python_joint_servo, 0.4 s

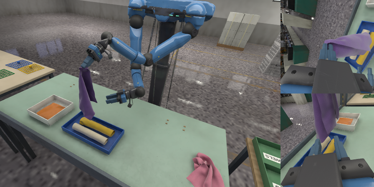R joints -32 19 72 -76 -88 88, 601 -141 237, 56 -80 -24, -82 -57 0, 37. L joints -47 50 75 -30 -77 -50, 658 -245 475, 81 -15 -57, -58 -7 -81, 3. Torso joints 789. Base. Camera 1186 326 824, -75 -31 -58, -43 90 8
right.servo_j([-0.565, 0.328, 1.262, -1.328, -1.532, 1.544])
right.gripper.move(0.037)
left.servo_j([-0.822, 0.875, 1.307, -0.529, -1.352, -0.867])
left.gripper.move(0.003)
torso.move(0.789)
base.move(0.000, 0.000, 0.000)

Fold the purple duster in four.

left.servo_j([-0.823, 0.875, 1.308, -0.529, -1.352, -0.868])
